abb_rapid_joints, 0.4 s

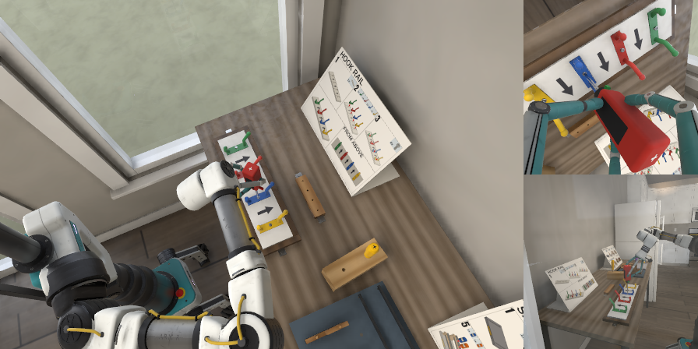R joints 113 39 -97 119 -106 71 -119, 553 -16 172, 52 19 -83, 76 33 55, 40, tips 0 -19 197, 25 15 198, -23 21 199. Torso joints 277. Base. Camera 429 -459 1176, 15 40 -90, 85 -51 -9
MoveAbsJ [113.3,39.1,-96.8,118.8,-106.0,71.1,-118.7], vmax, fine, tool0;
g_MoveTo 40.0;
Set_thumb [0.0,-18.9,197.5];
Set_index [24.6,15.4,197.8];
Set_middle [-22.8,21.5,199.1];
Set_torso [277.4];
Set_base [0.0,0.0,0.0];

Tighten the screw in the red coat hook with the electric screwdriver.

MoveAbsJ [112.4,43.1,-96.4,118.5,-103.4,66.5,-131.4], vmax, fine, tool0;
g_MoveTo 35.8;
Set_thumb [1.0,1.4,191.3];
Set_index [-35.2,-1.4,169.7];
Set_middle [34.0,-12.2,165.1];
Set_base [0.1,-0.2,0.0];
